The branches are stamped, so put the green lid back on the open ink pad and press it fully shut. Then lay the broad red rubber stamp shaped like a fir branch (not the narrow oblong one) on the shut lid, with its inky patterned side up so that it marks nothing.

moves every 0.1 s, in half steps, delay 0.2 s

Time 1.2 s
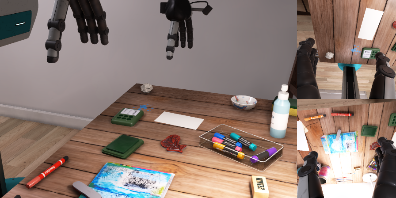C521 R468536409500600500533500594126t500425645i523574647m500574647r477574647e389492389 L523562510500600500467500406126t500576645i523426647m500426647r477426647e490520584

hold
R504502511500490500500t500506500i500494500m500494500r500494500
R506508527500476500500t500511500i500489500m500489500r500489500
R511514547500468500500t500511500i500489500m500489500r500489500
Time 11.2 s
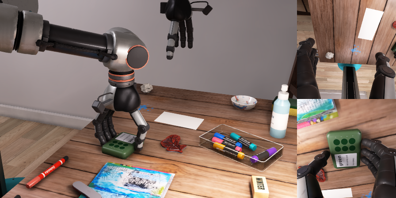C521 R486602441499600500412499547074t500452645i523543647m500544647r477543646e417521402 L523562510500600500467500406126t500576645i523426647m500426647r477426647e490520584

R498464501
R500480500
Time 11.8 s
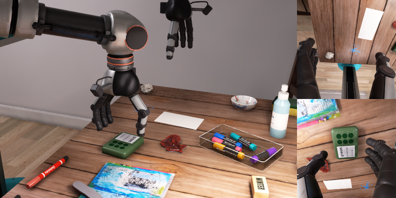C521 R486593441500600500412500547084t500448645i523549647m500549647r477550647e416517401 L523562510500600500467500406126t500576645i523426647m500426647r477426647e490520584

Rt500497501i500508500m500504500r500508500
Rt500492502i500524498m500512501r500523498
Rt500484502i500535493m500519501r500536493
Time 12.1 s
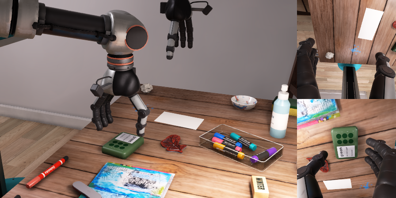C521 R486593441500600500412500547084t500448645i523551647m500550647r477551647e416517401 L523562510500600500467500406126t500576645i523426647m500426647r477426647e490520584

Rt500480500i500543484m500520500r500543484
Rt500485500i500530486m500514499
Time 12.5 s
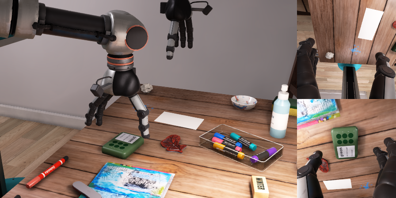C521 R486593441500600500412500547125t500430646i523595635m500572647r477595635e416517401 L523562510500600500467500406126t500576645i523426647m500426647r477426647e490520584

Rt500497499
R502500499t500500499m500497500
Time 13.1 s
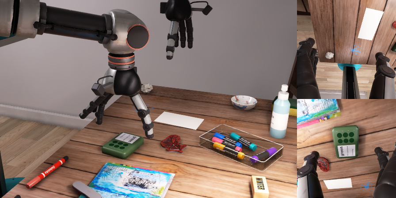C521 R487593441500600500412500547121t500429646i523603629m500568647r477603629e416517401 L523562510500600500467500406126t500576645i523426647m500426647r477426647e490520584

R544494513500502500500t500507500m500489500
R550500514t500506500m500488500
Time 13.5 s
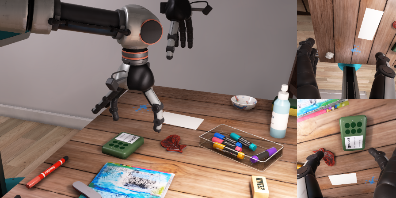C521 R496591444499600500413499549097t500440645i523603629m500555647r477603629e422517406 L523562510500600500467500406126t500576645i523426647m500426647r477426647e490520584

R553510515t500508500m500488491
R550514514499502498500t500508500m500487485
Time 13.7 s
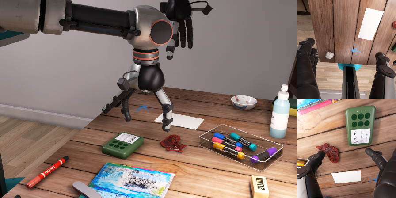C521 R502591445500600500413500549086t500443645i523603629m500547646r477603629e426518411 L523562510500600500467500406126t500576645i523426647m500426647r477426647e490520584

R546516513t500509499m500496493
R541516510499502498500t500509496m500497494
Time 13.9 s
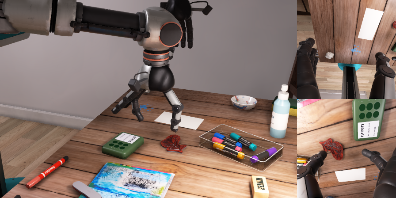C521 R509593447499600500413499550070t500448645i523603629m500536638r477603629e432521419 L523562510500600500467500406126t500576645i523426647m500426647r477426647e490520584

R534516508t500510492m500498496
R527516506499502498500t500510490
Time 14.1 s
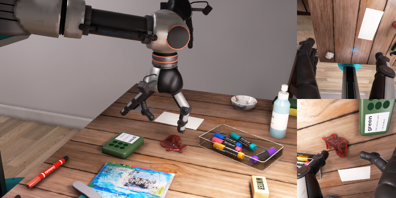C521 R513595448499600500414499551064t500453644i523603629m500535635r477603629e435523425 L523562510500600500467500406126t500576645i523426647m500426647r477426647e490520584

R518514505t500508490
R512512505
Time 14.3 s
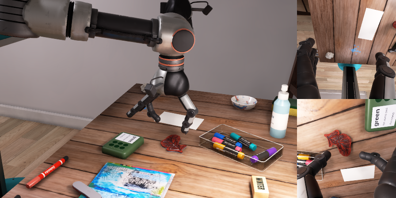C521 R516596449500600501414499551056t500458641i523603629m500532632r477603629e436524427 L523562510500600500467500406126t500576645i523426647m500426647r477426647e490520584

R507506502t500502495
R503502501t500501496
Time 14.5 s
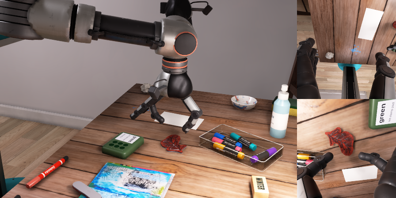C521 R518598449500600500414500551049t500465633i523603629m500531631r477603629e438526431 L523562510500600500467500406126t500576645i523426647m500426647r477426647e490520584

Rt500501500m500498499
Rt500502503i500498502m500494499r500498502
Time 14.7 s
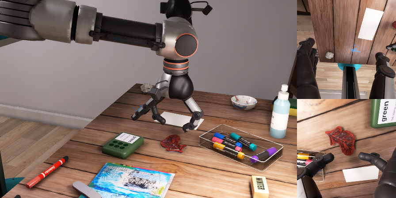C521 R518598449500600500414500551048t500465630i523603629m500531630r477603629e438526431 L523562510500600500467500406126t500576645i523426647m500426647r477426647e490520584

R500502500t500501500i500500499m500501501r500500499
R499512498t500500499m500502501
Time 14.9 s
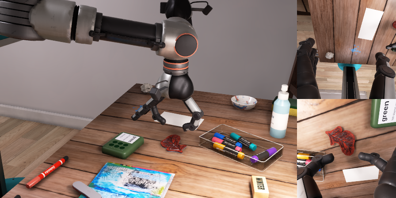C521 R518598449500600500414500551047t500466630i523603629m500531630r477603629e438526431 L523562510500600500467500406126t500576645i523426647m500426647r477426647e490520584

R499522498498502501500
R497526499t500500498i500504496r500504496
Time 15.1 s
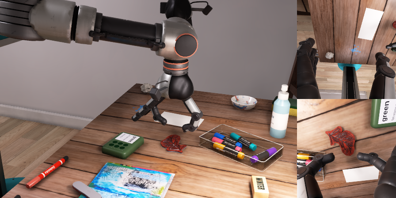C521 R518599449500600500414500551045t500467631i523601631m500529630r477601631e438526431 L523562510500600500467500406126t500576645i523426647m500426647r477426647e490520584

R497528499i500504496r500504496
R499526498i500504496r500504496
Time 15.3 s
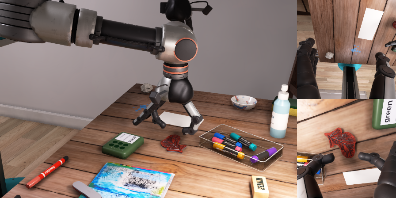C521 R518601449500600500415500552047t500466630i523599632m500531631r477599632e438528432 L523562510500600500467500406126t500576645i523426647m500426647r477426647e490520584

R500520500i500504496
R500516500i500504496
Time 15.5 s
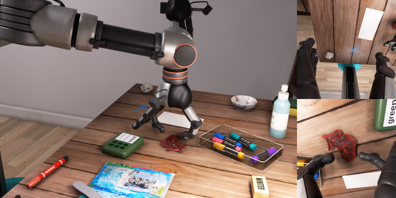C521 R518604449500600499415500552047t500467629i523600632m500531631r477599632e438529432 L523562510500600500467500406126t500576645i523426647m500426647r477426647e490520584

R500514500i500504496
R500514500r500504496
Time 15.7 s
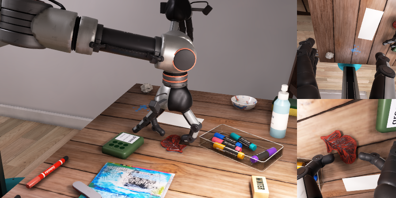C521 R518607449500600499415500552047t500467629i523599632m500532631r477599633e439531433 L523562510500600500467500406126t500576645i523426647m500426647r477426647e490520584

R498512501t500499501
R498512501
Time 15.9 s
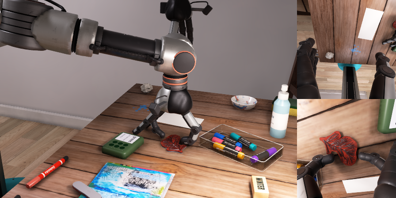C521 R518608449500600499415501552047t500467628i523599632m500532631r477599633e439532433 L523562510500600500467500406126t500576645i523426647m500426647r477426647e490520584

Rt500507502i500504497m500495500r500504496
hold
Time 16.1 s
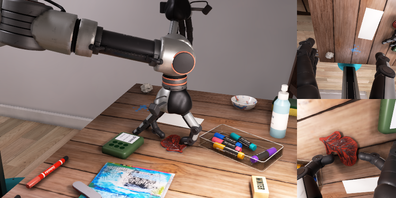C521 R518608449501600499415501552047t500467628i523599632m500532631r477598633e439532433 L523562510500600500467500406126t500576645i523426647m500426647r477426647e490520584

Rm500495500
Rt500506501m500495500
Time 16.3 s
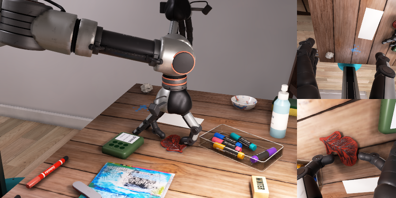C521 R518608449501600499415502552044t500468628i523600631m500530631r477599633e438532433 L523562510500600500467500406126t500576645i523426647m500426647r477426647e490520584

Rm500499500
Rt500503500
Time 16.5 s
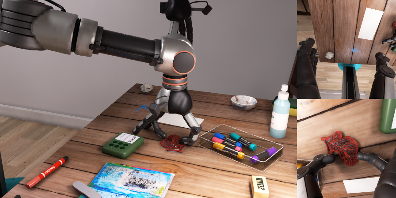C521 R518608449501600499415502552041t500469629i523602629m500528631r477598633e439531433 L523562510500600500467500406126t500576645i523426647m500426647r477426647e490520584

Rt500502500i500499501m500496498r500504497
Rt500503499i500496503m500494497r500501499
Ri500495505r500499501
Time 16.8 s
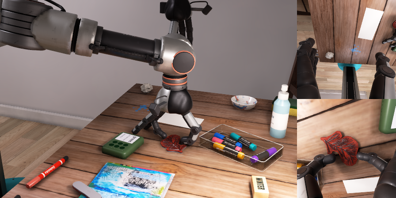C521 R518608449501600499415502552040t500470628i523603629m500528631r477598633e438532433 L523562510500600500467500406126t500576645i523426647m500426647r477426647e490520584

Rt500503500i500494505m500495499r500496503
Ri500494505m500496500r500494505
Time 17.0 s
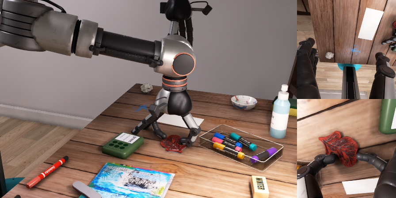C521 R518609449500600499415501552037t500471628i523602630m500526630r477601631e439532433 L523562510500600500467500406126t500576645i523426647m500426647r477426647e490520584

Rt500503500i500494505r500495504
Rt500504499i500494505m500495499r500494505
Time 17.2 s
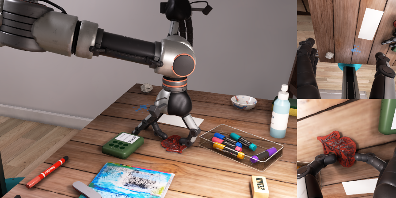C521 R518609449500600500415500552033t500472628i523600632m500523629r477600632e439532433 L523562510500600500467500406126t500576645i523426647m500426647r477426647e490520584

R502500499t500505498i500494505m500494498r500494505
R502494499t500506498
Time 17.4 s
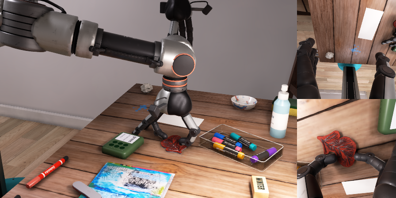C521 R518609449499600500415500552033t500472629i523599633m500523630r477599632e439532433 L523562510500600500467500406126t500576645i523426647m500426647r477426647e490520584

R502486499499500498500i500493505m500493498r500493505
R502480499t500506498r500494504
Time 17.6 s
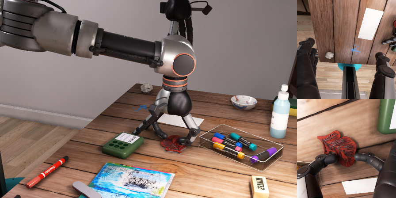C521 R518608449499600500415499552032t500473629i523596635m500522630r477596635e439532433 L523562510500600500467500406126t500576645i523426647m500426647r477426647e490520584

R493472498500502500500t500506498i500496503m500492497r500496503
R480466498500506500500i500495503m500491497r500495503
